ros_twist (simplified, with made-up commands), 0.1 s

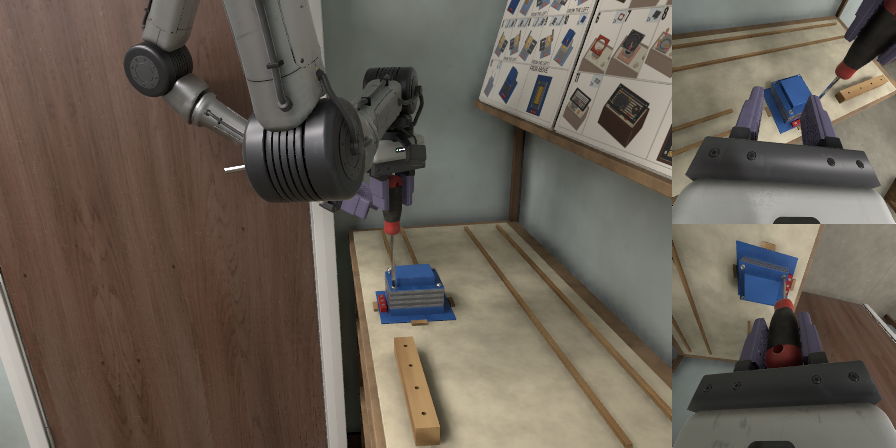R 259 93 231, 0 0 -100, -95 -30 0, 33. L 243 215 186, 75 -55 -36, -59 -81 0, 45. Base. Camera 70 -701 489, 11 93 -34, 99 -14 -5

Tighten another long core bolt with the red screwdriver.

right_twist: {linear: {x: -0.001, y: 0.001, z: 0.020}, angular: {x: -0.02, y: -0.02, z: 0.52}}
right_gripper: {position: 0.000}
left_twist: {linear: {x: 0.000, y: 0.000, z: 0.000}, angular: {x: 0.00, y: 0.00, z: 0.00}}
left_gripper: {position: 0.045}
cmd_vel: {linear: {x: 0.000, y: 0.000}, angular: {z: 0.00}}
